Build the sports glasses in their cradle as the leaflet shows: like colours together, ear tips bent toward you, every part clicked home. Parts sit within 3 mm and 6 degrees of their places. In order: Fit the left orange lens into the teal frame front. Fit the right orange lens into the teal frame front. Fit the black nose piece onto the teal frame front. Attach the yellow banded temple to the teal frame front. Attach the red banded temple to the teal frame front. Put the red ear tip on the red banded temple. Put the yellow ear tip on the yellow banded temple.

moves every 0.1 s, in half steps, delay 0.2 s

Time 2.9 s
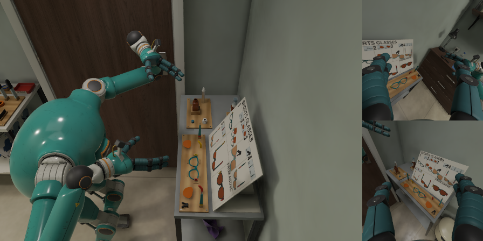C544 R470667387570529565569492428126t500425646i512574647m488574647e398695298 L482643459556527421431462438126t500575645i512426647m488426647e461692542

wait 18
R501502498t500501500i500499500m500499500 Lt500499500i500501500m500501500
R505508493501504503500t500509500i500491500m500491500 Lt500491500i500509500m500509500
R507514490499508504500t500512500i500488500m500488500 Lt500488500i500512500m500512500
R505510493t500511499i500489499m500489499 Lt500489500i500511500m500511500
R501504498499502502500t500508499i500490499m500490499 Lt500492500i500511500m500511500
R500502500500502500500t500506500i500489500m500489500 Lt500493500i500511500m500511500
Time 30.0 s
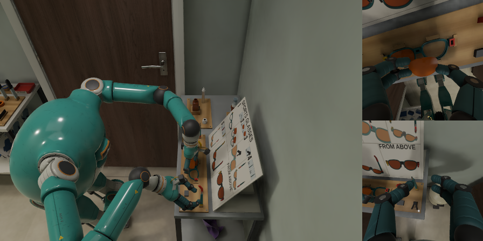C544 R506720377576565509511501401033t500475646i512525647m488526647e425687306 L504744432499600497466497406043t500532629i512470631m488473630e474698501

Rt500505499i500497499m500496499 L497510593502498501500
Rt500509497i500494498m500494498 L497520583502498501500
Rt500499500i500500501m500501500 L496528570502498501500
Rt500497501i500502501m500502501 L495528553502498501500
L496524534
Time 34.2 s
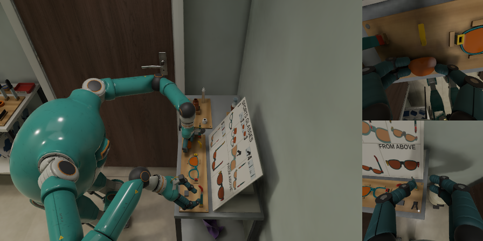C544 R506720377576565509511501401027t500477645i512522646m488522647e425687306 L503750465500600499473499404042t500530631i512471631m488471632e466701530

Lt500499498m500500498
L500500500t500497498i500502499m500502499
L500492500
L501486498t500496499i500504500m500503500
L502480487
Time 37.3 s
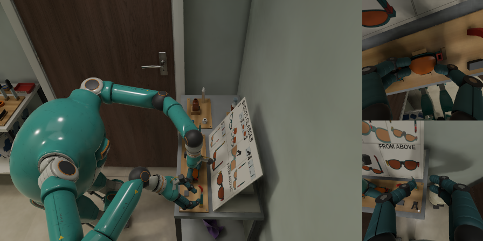C544 R506720377576565509511501401027t500477645i512522646m488522647e425687306 L508750422500600499461500408042t500530630i512472631m488471631e473698488

Lt500503500i500497500m500497500
Lm500497500
Lt500502500i500498500m500497501
Lm500497501
Lm500497501
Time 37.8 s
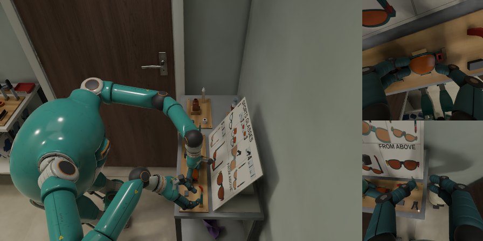C544 R506720377576565509511501401027t500477645i512522646m488522647e425687306 L508750422500600499461500408046t500533630i512469631m488470630e473698488

L502498501m500496501
L502494501
L502494501
L500496500m500500499
hold
Lm500502500
Lm500501500
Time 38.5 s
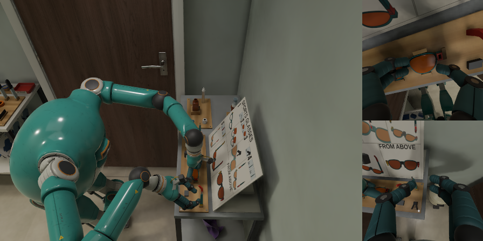C544 R506720377576565509511501401027t500477645i512522646m488522647e425687306 L508749422500600499461500408049t500533630i512468631m488466631e473698488

L498498499499500502500t500492500i500508500m500509500
L499496497t500488500i500511500m500512500
L499498497i500512500m500512500
L499502497t500496500i500505500m500505500
L500506500t500499500i500504500m500504500
L500508500m500503500
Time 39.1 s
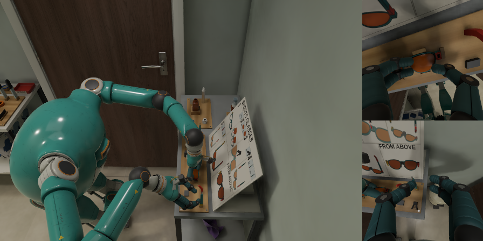C544 R506720377576565509511501401027t500477645i512522646m488522647e425687306 L508748422500600499461499408029t500524630i512478631m488477631e473697488

L500510500500498500500t500498499
L500512500t500500498i500502499m500501499
L500512500t500496497i500505498m500504498
L498512499t500493497i500506498m500506498
L498510499
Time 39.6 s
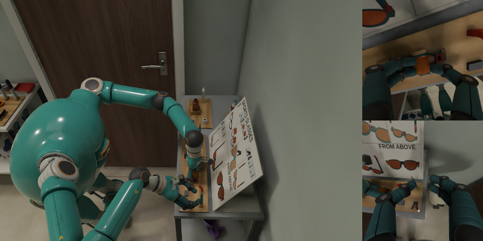C544 R506720377576565509511501401027t500477645i512522646m488522647e425687306 L508750422500600499462499407023t500522629i512482631m488482630e473699488

hold
Lt500503503i500496503m500495503
L498508499i500494503
Li500493504m500493504
L501500503t500512503i500486503m500486503
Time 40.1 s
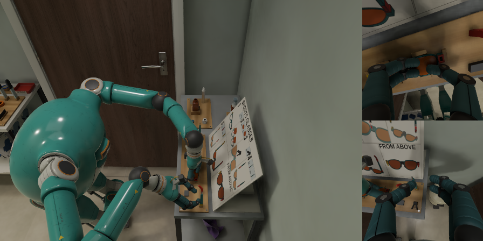C544 R506720377576565509511501401027t500477645i512522646m488522647e425687306 L508751422500600499462499407011t500515627i512487628m488487628e473699488

L502482508499500497500t500522503i500475504m500475504
R499502502499500504500 L505460521497500491500t500524503i500475502m500474502e503490534
R495508504499500509500 L509436536491500482500t500511501i500489500m500489500
R491516506499500516500 L512426550488500475500t500499500i500501500m500501500
R489522509497500525500 L514420558487500469500i500506500m500506500
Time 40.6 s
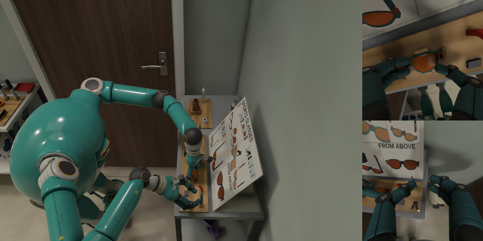C544 R506721377575566509511501401027t500477645i512522646m488522647e426688306 L509746423503600498462499407053t500535631i512465633m488465633e473697491

R485528511497500529500 L516416562488500468500
R484530513497498532500 L517418560488500468500
R482534512495498535500 L517416560487500467500
R481534514495500535500e540508527 L516418562487500467500
R483534515497500537500 L515418563487498467500
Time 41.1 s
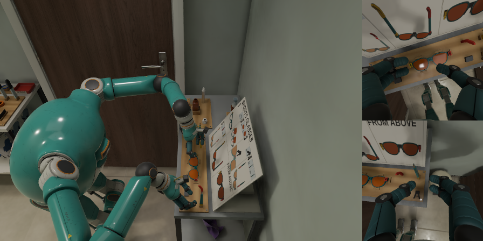C544 R502727379558581508512501401027t500477645i512522646m488522647e432690310 L513724439532594486462499407051t500534631i512466632m488466632e472690516

R483534515497498537500 L516420562485498468500
R484536513495498535500 L519418561485500468500
R485534511496498531500 L517420560488500468500
R492530512498500528500 L515426556489500470500
R500528507498500520500 L513438545491500474500
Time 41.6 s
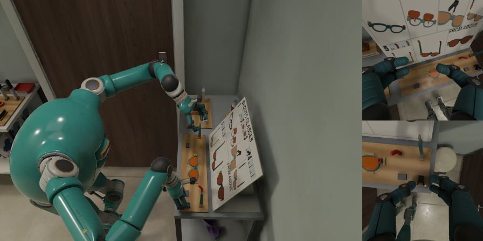C544 R496737383527596505513501401027t500477645i512522646m488522647e442694317 L519701456560576474462498407051t500534631i512467632m488466632e463684537

R505520503498500513500 L508458530492498483500
L504484512
R500502500 L501498503501500498500
hold
hold
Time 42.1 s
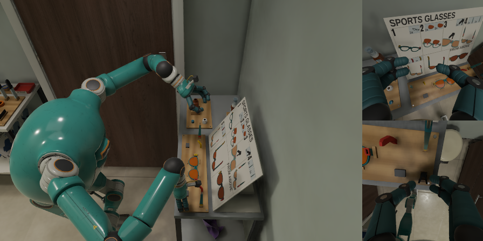C544 R495743385510599503513502401027t500477645i512522646m488522647e447697322 L522687466573561470463498407051t500534631i512467632m488466632e456682548

R503512499
R504524501497500501500
R504524501 L501500498
R503518499
hold
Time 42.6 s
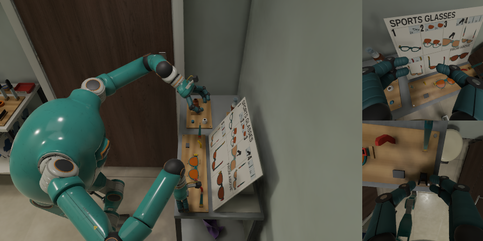C544 R495746385510599502513501401027t500477645i512522646m488522647e448698322 L522687466573561470463499407051t500534631i512467632m488466632e456682548

hold
hold
Rt500504500i500495500m500495500
hold
Rt500504500m500495500
Rt500504500i500495500m500495500
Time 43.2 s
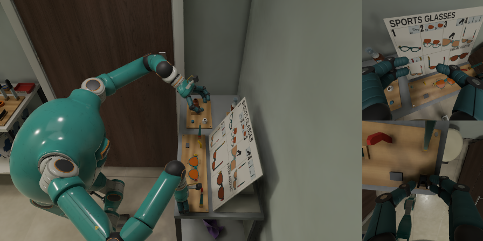C544 R496748384510599502513501401026t500478645i512521646m488521647e448700322 L522687466573561470463499407051t500534631i512467632m488466632e456682548

Rt500499500i500498500m500499500
Rt500503499m500497499
R500498500i500499499
R500490500t500505499i500498499m500496499
R502482508
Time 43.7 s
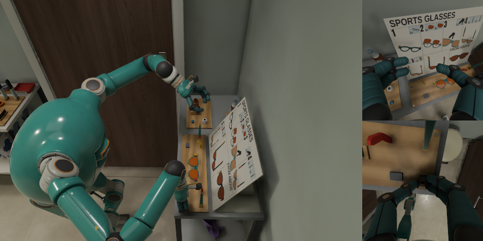C544 R496748384510599502513501401019t500481645i512516647m488517647e448700322 L522687466573561470463499407051t500534631i512467632m488466632e456682548

R504476522
R508474544500498500500
R515474566i500498499m500495498
R518480583e551496567
R520486594e553496578
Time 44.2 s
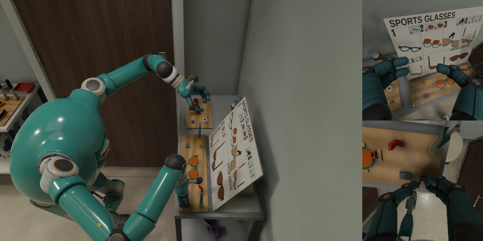C544 R497743389510599502513501401017t500482645i512516646m488517647e451698326 L522687466573561470463499407051t500534631i512467632m488466632e456682548

R521494600i500498500e550500586
R520502601t500505499
R519508596
R518514587
R516518572t500505498i500497499m500495498
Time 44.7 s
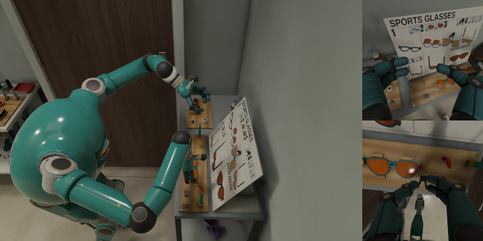C544 R503740415510599502514500401017t500482646i512515646m488516647e465698348 L522687466573561470463499407051t500534631i512467632m488466632e456682548

R512520550
R507516529 L500500500
hold
R502500501501500498500
R501500498
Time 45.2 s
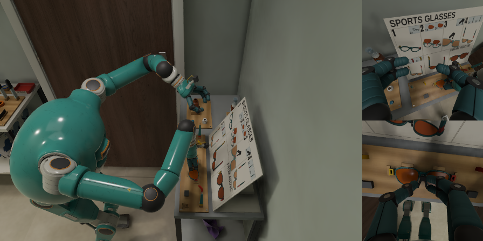C544 R506745432510599502514500401016t500483645i512515646m488517647e470701364 L522687466573561470463499407051t500534631i512467632m488466632e456682548

hold
R500504500
R501508498503498499500
R501510496
R499508497
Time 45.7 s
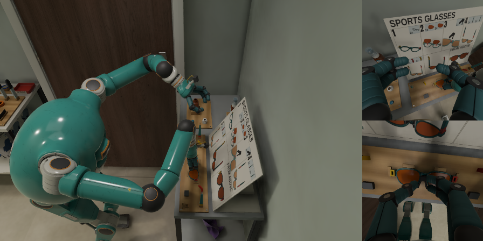C544 R507745432511599502513501401016t500483645i512515646m488517647e470701364 L522687466573561470463499407051t500534631i512467632m488466632e456682548

R500508500
R500510500
hold
R500506500
hold
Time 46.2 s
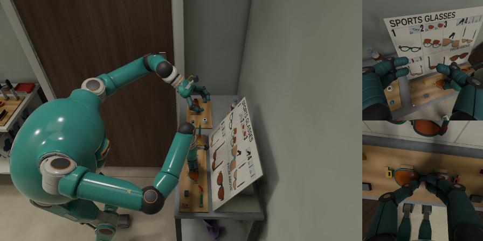C544 R507747432511599503514502401016t500482645i512515646m488517646e470702363 L522687466573561470463499407051t500534631i512467632m488466632e456682548

hold
Rt500503499i500499500m500498500
Rt500501500i500500501m500500501
Rt500498500i500502500m500502500
Rt500498500i500502500
Rm500502500
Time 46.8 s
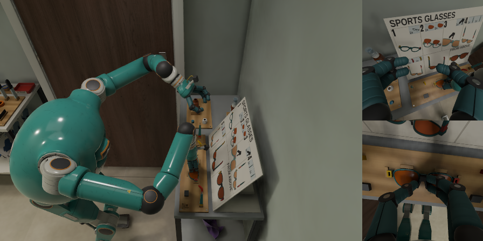C544 R507747432511599503514502401017t500482646i512515647m488517646e470702363 L522687466573561470463499407051t500534631i512467632m488466632e456682548

hold
R500500500m500503501
R500494500
R500486500m500503501
R500478500i500502500m500500501
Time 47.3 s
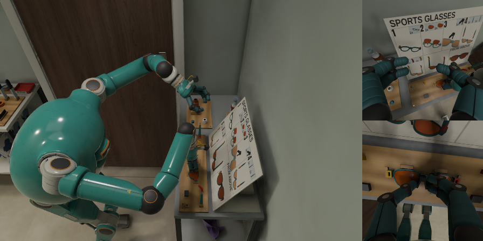C544 R507747432511599503514502401020t500480646i512517647m488517645e470703363 L522687466573561470463499407051t500534631i512467632m488466632e456682548

R506480492
R517490475499502502500e499486487
R522500469e499490484
R516506477497502501500
R505512489
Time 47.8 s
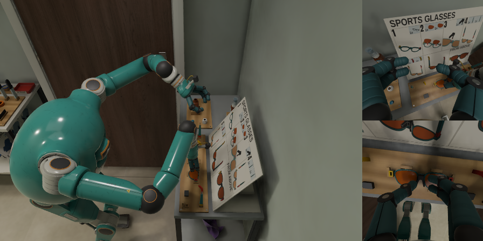C544 R508744429510599503514502401022t500480646i512519647m488519647e470700362 L522687466573561470463499407051t500534631i512467632m488466632e456682548

R502514497
R501514498t500499500m500501500
hold
hold
hold
